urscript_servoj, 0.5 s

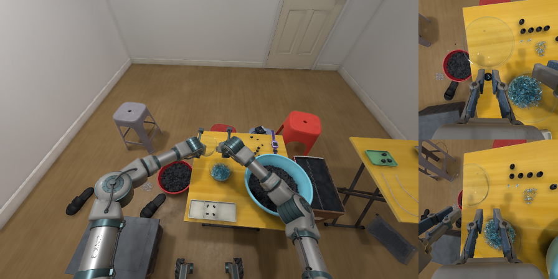R joints 81 16 -56 73 -136 75 48, 744 -66 151, 50 19 -85, 0 -97 -23, 22. L joints 107 14 -106 65 -105 52 45, 753 37 129, 48 -13 -87, -25 -97 0, 14. Torso joints 136. Base. Head 0 52. Camera 256 -7 868, 62 0 -79, 0 -100 -1
servoj([1.4203, 0.2837, -0.9820, 1.2707, -2.3662, 1.3074, 0.8416]) # right
rq_move(198) # right
servoj([1.8685, 0.2396, -1.8428, 1.1264, -1.8304, 0.9117, 0.7893]) # left
rq_move(217) # left
set_torso([0.136])
set_base([0.000, 0.000, 0.0000])
set_head([-0.0009, 0.9012])

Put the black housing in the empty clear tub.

servoj([1.4167, 0.2971, -0.9773, 1.2938, -2.3637, 1.3125, 0.8463]) # right
servoj([1.8766, 0.2385, -1.8449, 1.1409, -1.8377, 0.9190, 0.8052]) # left
rq_move(234) # left
set_base([0.078, 0.047, -0.0736])
